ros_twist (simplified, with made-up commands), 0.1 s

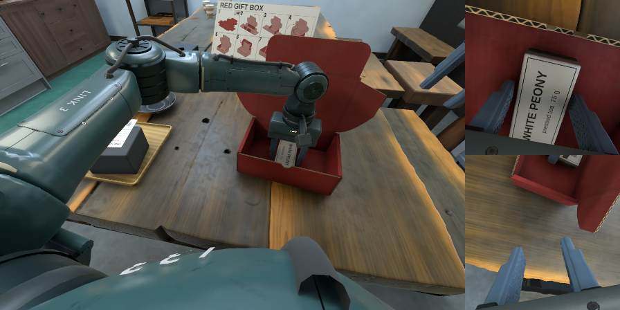R 501 -216 250, 1 27 -96, 83 54 16, 40. L 486 -1 29, -1 0 -100, 2 100 0, 61. Base. Head 18 47. Camera 105 25 412, 65 21 -73, 31 -95 0

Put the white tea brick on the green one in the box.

right_twist: {linear: {x: 0.000, y: 0.000, z: 0.000}, angular: {x: 0.00, y: 0.00, z: 0.00}}
right_gripper: {position: 0.040}
left_twist: {linear: {x: 0.000, y: 0.000, z: 0.000}, angular: {x: 0.00, y: 0.00, z: 0.00}}
left_gripper: {position: 0.062}
cmd_vel: {linear: {x: 0.000, y: 0.000}, angular: {z: 0.00}}
head: {pan: 0.00, tilt: 0.00}
